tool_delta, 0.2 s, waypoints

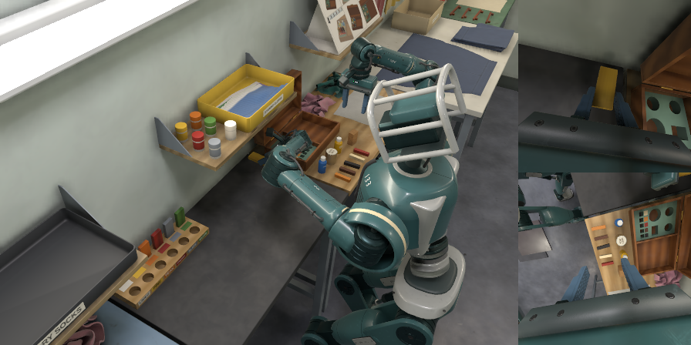R 325 876 1383, 0 100 1, -85 0 53, 58. L 24 1098 1377, -57 70 43, 56 -5 82, 35. Base. Camera 1958, 0 65 76, 100 0 0

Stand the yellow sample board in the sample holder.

R500500500 L509468481504500483489
